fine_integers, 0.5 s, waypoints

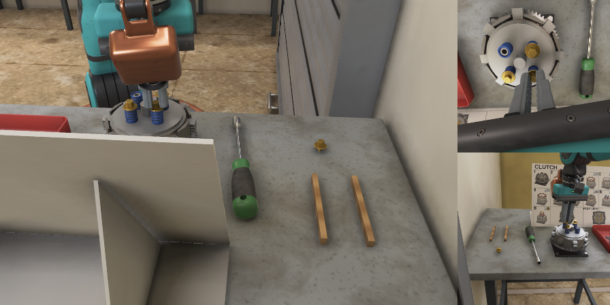R 579 199 114, 0 1 -100, -9 100 1, 9. Camera 1064 284 391, -79 2 -61, 3 100 0
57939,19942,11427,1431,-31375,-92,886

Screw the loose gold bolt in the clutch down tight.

58028,19911,11442,-17110,-26351,-16,0
